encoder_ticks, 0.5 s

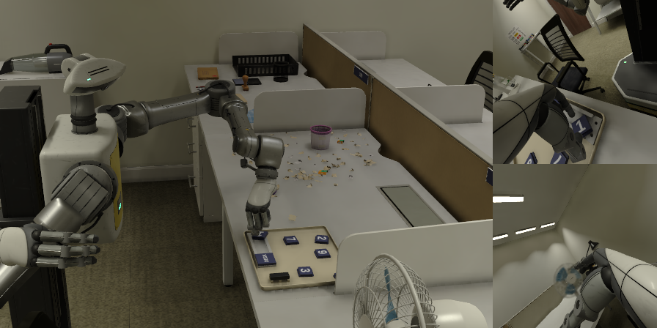R joints -43 30 106 118 -67 64 -137, 110 -596 355, 95 26 -18, 31 -90 32, 104, tips 9 -10 133, 25 112 135, 7 113 135, -11 113 131. L joints 86 46 -80 116 106 -52 -42, 520 -11 36, 16 1 -99, 49 86 9, 19, tips 16 -26 122, 17 -75 124, 7 -47 80, -11 -43 71. Torso joints 526. Base. Camera 266 -1634 920, 12 92 -38, 99 -13 1
1561,2384,3260,3390,1284,2774,487,104,9,-10,133,25,112,135,7,113,135,-11,113,131,3027,2576,1140,3372,3252,1458,1573,19,16,-26,122,17,-75,124,7,-47,80,-11,-43,71,526,0,0,2048

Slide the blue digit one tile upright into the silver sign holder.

1563,2382,3258,3391,1284,2774,485,104,9,-10,133,25,112,135,7,113,135,-11,113,131,3018,2576,1124,3379,3236,1473,1575,19,16,-26,122,17,-75,124,7,-47,80,-11,-43,72,528,0,0,2048
